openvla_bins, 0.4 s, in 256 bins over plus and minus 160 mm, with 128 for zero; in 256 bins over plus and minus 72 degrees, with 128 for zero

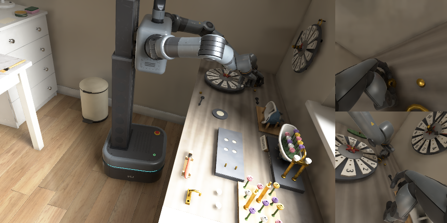R 440 -134 1370, -14 79 60, 84 -22 49, 21, tips 17 20 108, 26 72 109, 6 44 75, -13 40 67. L 620 -182 1677, -14 79 59, -95 5 -30, 11, tips 17 -27 107, 26 -64 109, 6 -44 70, -13 -40 62. Base. Camera 1530, 15 -79 -60

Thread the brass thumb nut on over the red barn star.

128 128 128 128 128 128 57 128 128 128 128 128 128 128 128 128 128 128 128 129 125 125 128 128 128 0 128 128 128 128 128 128 128 128 125 128 128 126 128 128 128
